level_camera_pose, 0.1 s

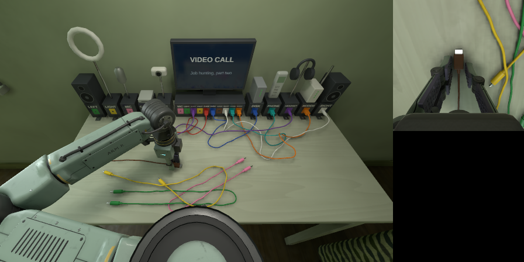R -90 557 316, 4 100 -1, -16 0 -99, 23. Base. Head 0 50. Camera 576, 0 76 65, 100 0 0
R478639329504600499484500401023 B500500500 E500500

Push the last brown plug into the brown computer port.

R478640329504600499485500401013
